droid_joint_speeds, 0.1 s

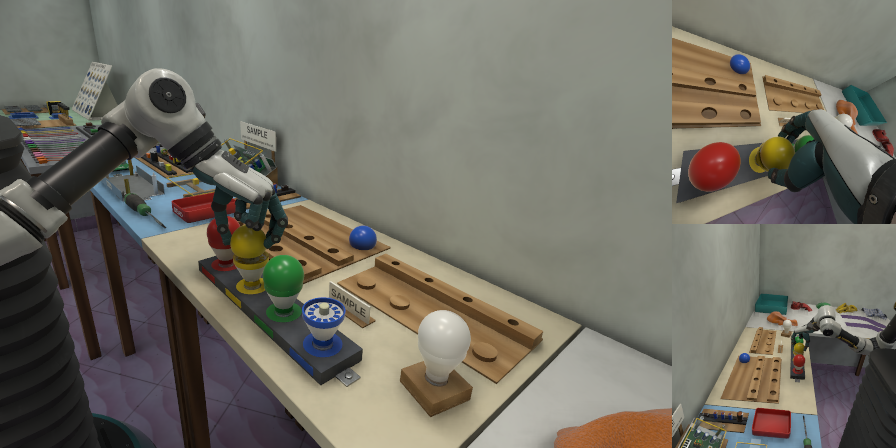R joints -4 21 127 -4 -94 43, 382 -352 107, 0 1 -100, 80 -60 -1, 45, tips 15 15 124, 24 76 125, 6 75 125, -10 42 56, -22 42 51. Torso joints 374. Base. Camera 96 -854 372, 63 67 -39, 74 -67 4

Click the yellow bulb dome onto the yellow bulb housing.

[0.05, -0.06, -0.06, -0.04, 0.01, -0.05, 0.68, 0.000, 0.000, 0.000, 0.000, 0.000, 0.000, 0.000, 0.000, 0.000, 0.000, 0.000, 0.000, 0.000, 0.000, 0.000, 0.000, 0.000, 0.000, 0.00]
